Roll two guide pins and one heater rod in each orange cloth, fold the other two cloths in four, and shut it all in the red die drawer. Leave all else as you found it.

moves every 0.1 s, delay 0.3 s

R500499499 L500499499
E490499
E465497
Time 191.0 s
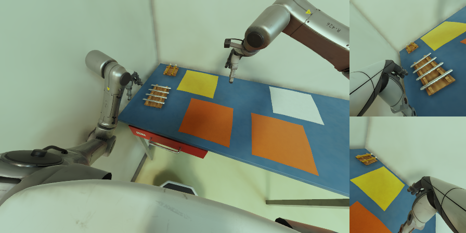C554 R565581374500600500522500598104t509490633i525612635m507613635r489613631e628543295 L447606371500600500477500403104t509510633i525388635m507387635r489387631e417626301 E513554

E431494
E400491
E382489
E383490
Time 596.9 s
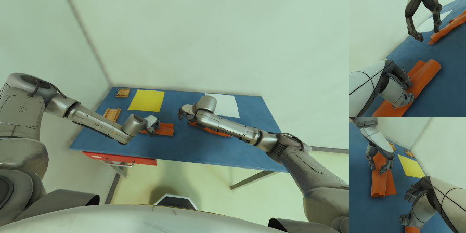C550 R516645362500600501433499574040t514523634i525579635m507579636r489579631e607605295 L469659352503600503461504408015t516465634i525434636m506434635r489433631e386559320 E506550

L501499509
L502499509t500497499i500503499m500501500r500503500
L501499509t501492498i499506498m500502499r500506500
L501500509t501487496i499508497m500504498e506496505
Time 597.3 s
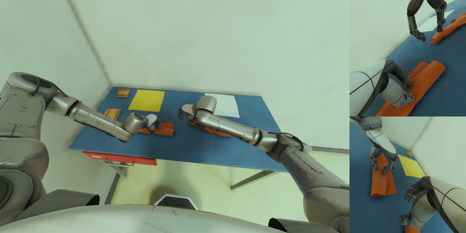C550 R516645362500600501433499574040t514523634i525579635m507579636r489579631e607605295 L470659356503600503461504408016t516466634i525434636m506434635r489433631e387559321 E506550

L501500508t501488497i499507498m500503499e506496505
L501499507t500492498i500504499e504499503
L502498506t498510504i501493503m500497502r500495500
L502499506i501492502
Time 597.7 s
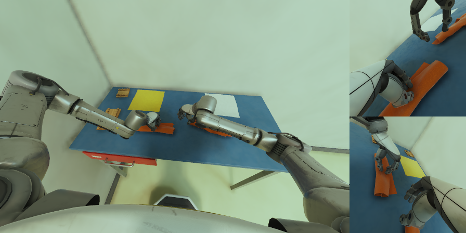C550 R516645362500600501433499574040t514523634i525579635m507579636r489579631e607605295 L470659361503600503461504408003t518457631i524440633m506436634r489438631e389557322 E506550

L501499507t498510503r500495500
L501499507
L501500506t500503500
L501500506
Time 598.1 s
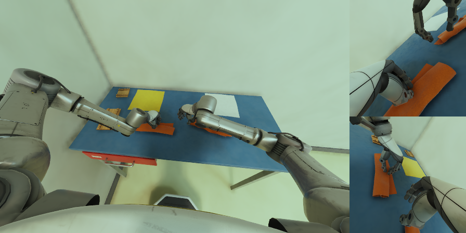C550 R516645362500600501433499574040t514523634i525579635m507579636r489579631e607605295 L471659363503600503461504408009t517461634i525436635m506435635r489435631e389557323 E506550

L501500507
L501500507
L501500507
L501500507
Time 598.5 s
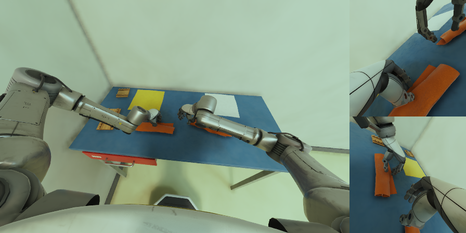C550 R516645362500600501433499574040t514523634i525579635m507579636r489579631e607605295 L471658367503600503461504408015t516465634i525434635m506434635r489433631e390557323 E506550

L501500506
L501499506
L501499507
L501499507
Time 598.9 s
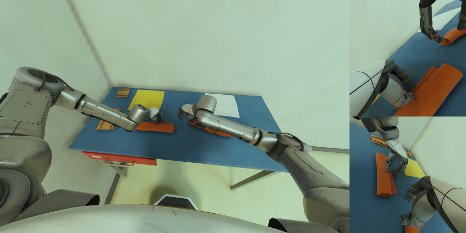C550 R516645362500600501433499574040t514523634i525579635m507579636r489579631e607605295 L471659370503600503461504408016t516466634i525434635m506434635r489433631e391557324 E506550

L502499506t500499500e506497504
L502499506
hold
L500499500
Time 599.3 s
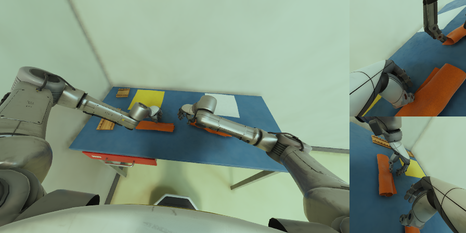C550 R516645362500600501433499574040t514523634i525579635m507579636r489579631e607605295 L471659373503600503461504408016t516466634i525434635m506434635r489433631e392557325 E506550

hold
hold
L500499499
hold
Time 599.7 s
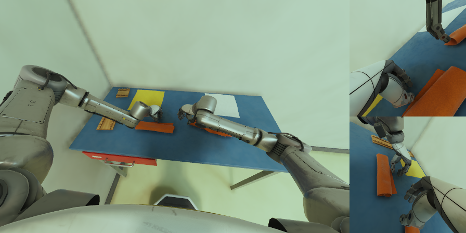C550 R516645362500600501433499574040t514523634i525579635m507579636r489579631e607605294 L472659375503600503461504408015t516465634i525434635m506434635r489433631e394556326 E506550

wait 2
L499490497
L499482495
L499483492
L500488488
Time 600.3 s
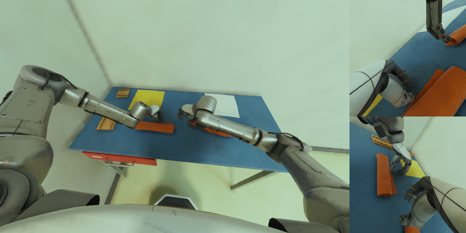C550 R516645362500600501433499574040t514523634i525579635m507579636r489579631e607605294 L472659375503600503461504408015t516465634i525434635m506434635r489433631e394556326 E506550

L499492482
L498494476e495496497
L498496472
L497497472
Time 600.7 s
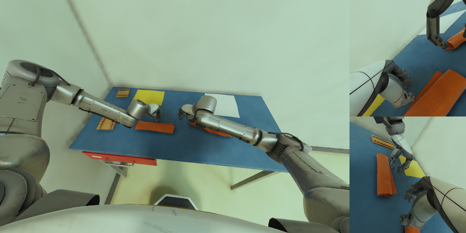C550 R516645362500600501433499574040t514523634i525579635m507579636r489579631e607605295 L471652372503600504461504408015t516465634i525434635m506434635r489433631e391552324 E506550

L498500475
L498504479
L499506483
L499508486
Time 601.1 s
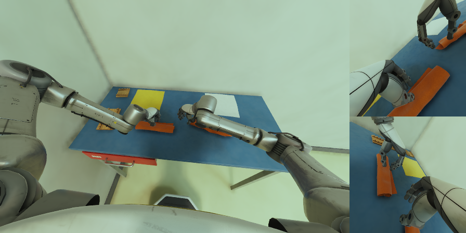C550 R516645362500600501433499574040t514523634i525579635m507579636r489579631e607605295 L470651360503600504461504408015t516465634i525434635m506434635r489433631e387551322 E506550

L501508491
L501508495e505505503
L500507497
L500507498
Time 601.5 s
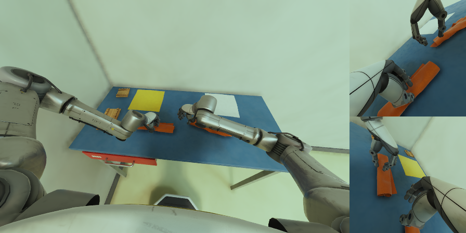C550 R516645362500600501433499574040t514523634i525579635m507579636r489579631e607605295 L469654354503600503461504408015t516465634i525434635m506434635r489433631e385554320 E506550

L500507498
L500505498
L501503498
L501502499
